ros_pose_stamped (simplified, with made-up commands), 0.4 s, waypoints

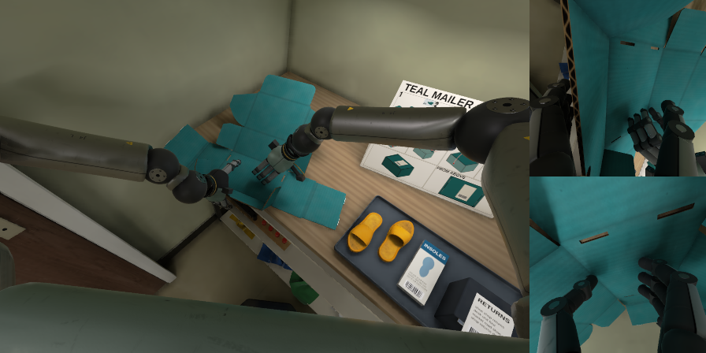R 598 47 859, 19 46 -87, -85 51 9, 59, tips 0 -39 145, 23 38 147, 0 38 146, -23 38 146. L 516 161 871, 58 -18 -79, 75 -25 61, 126, tips 0 75 145, 23 -74 147, 0 -74 147, -23 -74 147. Base. Head 6 54. Camera 126 8 1482, 58 6 -82, 10 -99 0
right_pose: {position: {x: 0.5977, y: 0.0470, z: 0.8586}, orientation: {x: -0.466, y: 0.847, z: 0.162, w: 0.199}}
right_gripper: {position: 0.0594}
right_thumb: {thumb_x: 0.0000, thumb_y: -0.0394, thumb_z: 0.1448}
right_index: {index_x: 0.0230, index_y: 0.0379, index_z: 0.1469}
right_middle: {middle_x: 0.0000, middle_y: 0.0378, middle_z: 0.1464}
right_ring: {ring_x: -0.0230, ring_y: 0.0380, ring_z: 0.1463}
left_pose: {position: {x: 0.5157, y: 0.1613, z: 0.8706}, orientation: {x: 0.768, y: 0.554, z: 0.191, w: 0.257}}
left_gripper: {position: 0.1261}
left_thumb: {thumb_x: 0.0000, thumb_y: 0.0754, thumb_z: 0.1448}
left_index: {index_x: 0.0230, index_y: -0.0741, index_z: 0.1466}
left_middle: {middle_x: 0.0000, middle_y: -0.0743, middle_z: 0.1467}
left_ring: {ring_x: -0.0230, ring_y: -0.0737, ring_z: 0.1468}
base: {forward: 0.0000, left: 0.0000, turn_left: 0.000}
head: {pan: 0.100, tilt: 0.951}

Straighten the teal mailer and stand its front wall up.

right_pose: {position: {x: 0.5978, y: 0.0457, z: 0.8504}, orientation: {x: -0.467, y: 0.846, z: 0.154, w: 0.205}}
right_gripper: {position: 0.0592}
right_thumb: {thumb_x: 0.0000, thumb_y: -0.0393, thumb_z: 0.1449}
right_index: {index_x: 0.0230, index_y: 0.0378, index_z: 0.1480}
right_middle: {middle_x: 0.0000, middle_y: 0.0377, middle_z: 0.1467}
right_ring: {ring_x: -0.0230, ring_y: 0.0377, ring_z: 0.1465}
left_pose: {position: {x: 0.5203, y: 0.1637, z: 0.8685}, orientation: {x: 0.768, y: 0.552, z: 0.192, w: 0.263}}
left_thumb: {thumb_x: 0.0000, thumb_y: 0.0758, thumb_z: 0.1449}
left_index: {index_x: 0.0230, index_y: -0.0736, index_z: 0.1466}
left_middle: {middle_x: 0.0000, middle_y: -0.0743, middle_z: 0.1468}
left_ring: {ring_x: -0.0230, ring_y: -0.0730, ring_z: 0.1470}
base: {forward: 0.0002, left: -0.0001, turn_left: 0.000}
head: {pan: 0.098, tilt: 0.950}
